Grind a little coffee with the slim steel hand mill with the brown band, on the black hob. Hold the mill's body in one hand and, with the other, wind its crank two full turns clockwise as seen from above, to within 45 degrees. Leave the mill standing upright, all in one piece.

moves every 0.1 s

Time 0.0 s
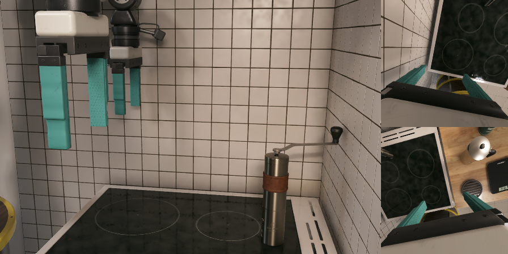C514 R461535375500600500483500402110e374470387 L460548492500600500483500401110e373465496

R499499500 L499499500500500500460
R501503501500500498500 L502499499500500499460
R506509503499499496500 L507499497500500498460
R513516505499498493500 L513498494501500497460
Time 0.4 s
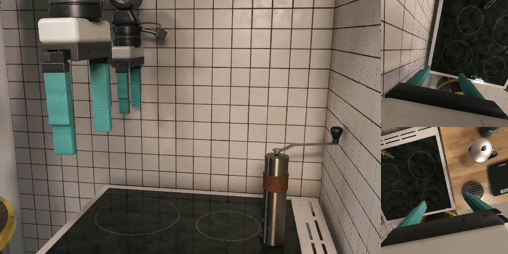C514 R464538376504600499484500401110e373470387 L462548491501600500483500401074e374465496

R519522507499497490500 L518497492501501496460
R525525511499496487500 L525497490501501495460
R530527515498495484500 L531496488501501494460
R534526517498494482500 L534496486502501493460
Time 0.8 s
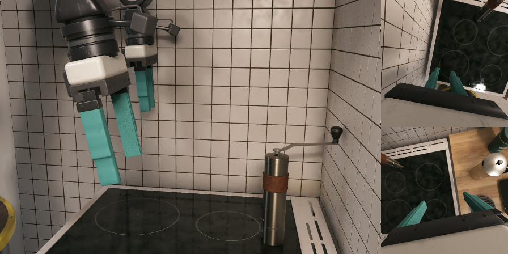C514 R474548380520598498489500401110e372470388 L472547487508600501482503402032e380467494

R534523519499494481500 L535496486502501492468
R534520521500494481500 L535496486502501492500
R533518522500494481500 L535497486501501493500
R532516523500494481500 L535497486501501492500
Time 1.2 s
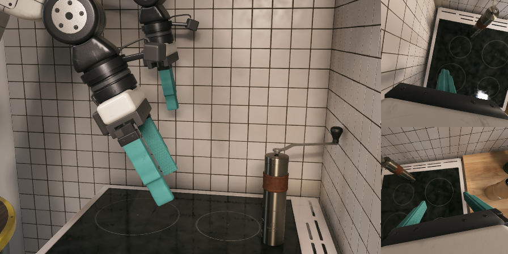C514 R491559389549587500499500400110e374470389 L490546480519598504481508402000e389470492

R531513524500494482500 L535497486502501492500
R530511524501493482500 L535496486502501492500
R530511525502493481500 L535497486501501492500
R528509525502494481500 L536497485501501492500
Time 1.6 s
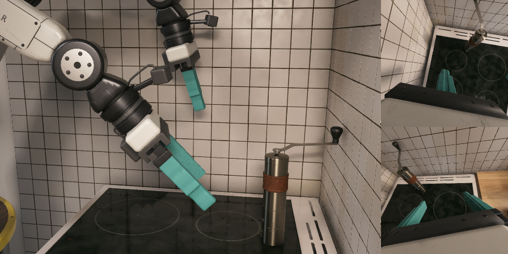C514 R505564400570571506509500400110e379472390 L506545473530595506480512403000e397474488

R526508526502494482500 L535497486502501493500
R525507526503494482500 L535497486502501492500
R523507526503494482500 L535497486502501492500
R520507527503494482500 L535497486502501492500
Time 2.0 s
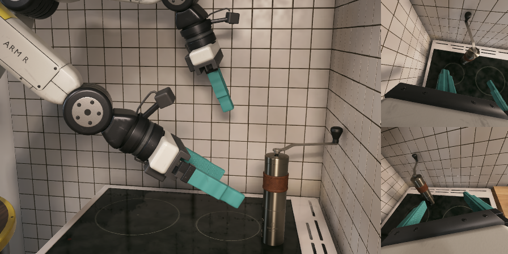C514 R515567409583554514517500401110e388477391 L520544468539592507481516403000e407479483

R518507527504494482500 L535498486501501492500
R516506526505494482500 L531498487501501493500
R514506526505494482500 L526498489501501494500
R510507527505494482500 L520498491501500495500
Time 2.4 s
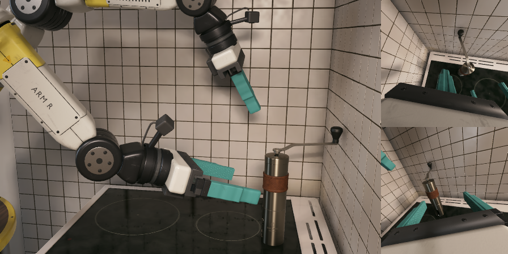C514 R523571422593526525526500404110e400486391 L535543462548587508481520404000e415486478

R507507526505495482500 L514499494501500496500
R503507523505496483500 L507499497
R499507520505496486500
R497505515504497489500 L499499500
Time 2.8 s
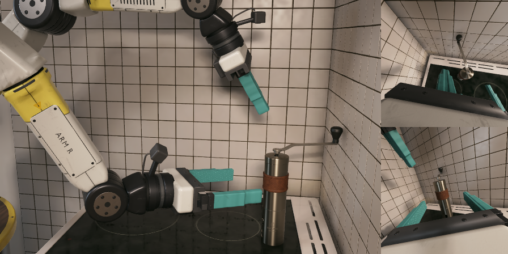C514 R525574432595503532532500405110e412498393 L538543460550586509481521404000e418488476

R497503510503498492500
R498502506502499495500
L498499500
hold
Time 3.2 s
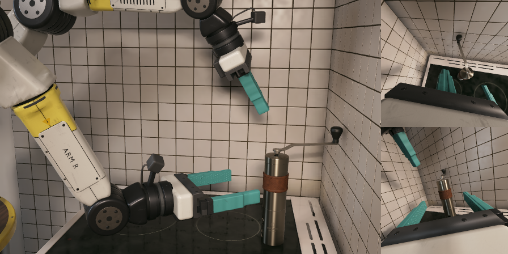C514 R524575434594497533533500406110e416503393 L538543460550586509481521404000e418488476

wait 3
R498499500
L497498500
R498498500
hold
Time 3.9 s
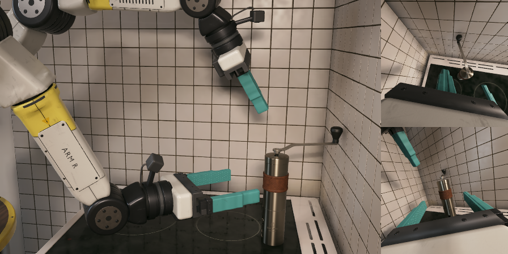C514 R524575434594497533533500406110e416503393 L538543460550586509481521404000e417488476

hold
R500500501500500500467
R508499503
R517499506
R525500509
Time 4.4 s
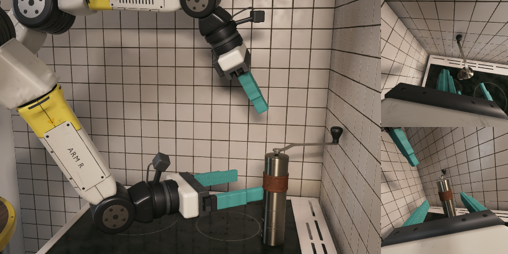C514 R528575436594497533533500406083e417504394 L538543460550586509481521404000e417488476

R529499510
R531499511
R531499510
R527499509
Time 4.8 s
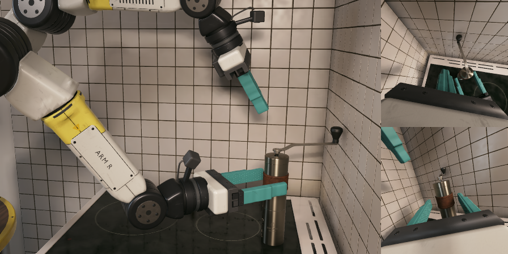C514 R540575439594497534534500406077e422511397 L538543460550586509481521404000e417488476

R520499507
R510499504
hold
hold
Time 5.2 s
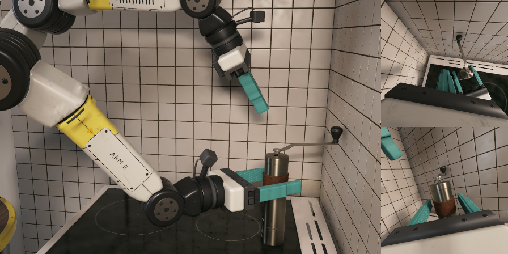C514 R548575442594497533533500406077e424515399 L538543460550586509481521404000e417488476

hold
R499499500500500499460
R499499500500500499460
R499499500500500500460
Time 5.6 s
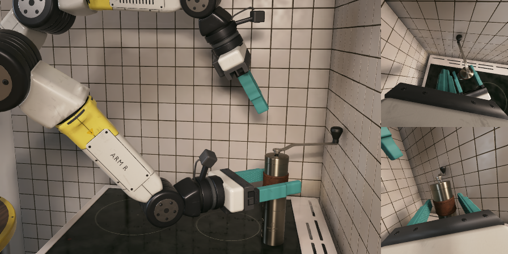C514 R548575442594496533533500406077e424515399 L538543460550586509481521404000e417488476

hold
R499499499500500500460
R499499499500500500490
R496498500500500500490 L499500500
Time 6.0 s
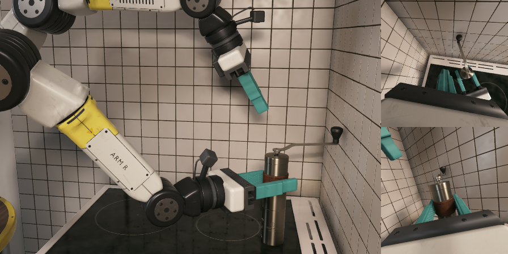C514 R548575442594497533533500406050e424515399 L538543460550586509481521404000e417488476

R485492502500500500490 L499506499500500501500
R472487504 L499512498500500502500
R462488506 L498516498501499503500
R456495507 L498517499501499503500
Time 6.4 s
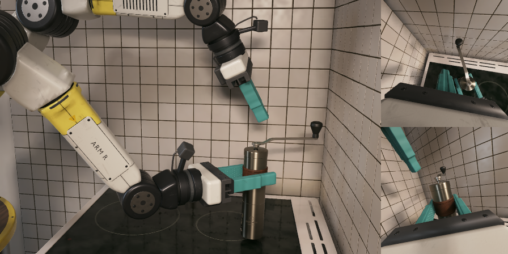C514 R535572444594497533533500406050e420507399 L538549460547588510481521404000e419490475

R459504507 L498517499501500503500
R467510506 L498515500501500503500
R481508504 L498509500
hold
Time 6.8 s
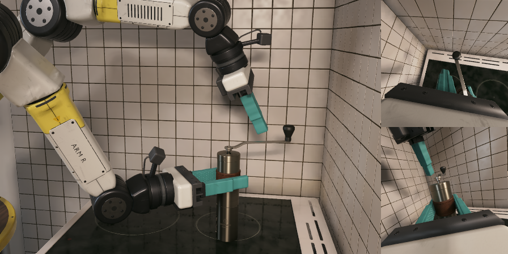C514 R524575446594496533533500406050e418504400 L538554460544589511481521404000e422492474

R498501500
hold
hold
L502512495499499501500
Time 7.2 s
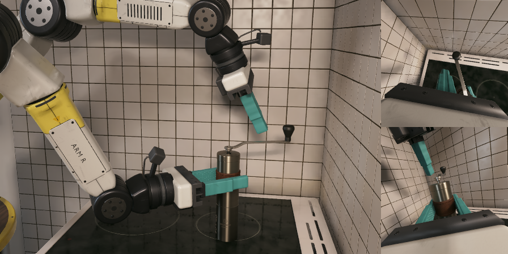C514 R524575446594496533533500406050e418504400 L538554460544589511481521404000e422492474

L505522491497499502500
L507517488496500501500
L506504487495501498500
L506499482493502496500
